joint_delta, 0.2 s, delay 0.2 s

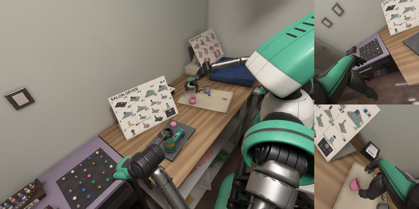R joints 101 77 -96 106 63 -55 45, 564 -365 122, 0 0 -100, 99 -12 0, 60, tips 15 10 124, 24 84 125, 6 84 126, -10 40 66, -21 39 59. L joints 21 61 29 118 67 -101 12, 445 429 278, 0 0 -100, -100 0 0, 96, tips 15 12 123, 21 -106 124, 4 -106 125, -13 -107 122, -28 -104 102. Torso joints 187. Base. Camera 164 602 799, 49 -64 -59, -84 -52 -15

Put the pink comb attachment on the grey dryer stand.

R476502492484486534499501t500500500i500500500m500500500r500500500l500500500 B500500500
